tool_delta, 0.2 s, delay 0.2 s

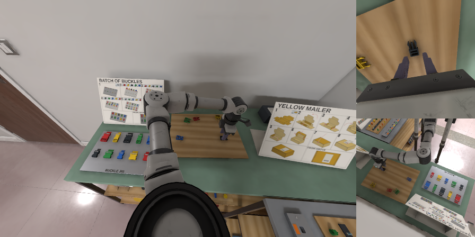R 264 575 410, -2 100 -1, -7 -1 -100, 36. Base. Camera 626, 0 73 69, 100 0 0

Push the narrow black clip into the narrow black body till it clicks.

R503498501501500502500 B500500500
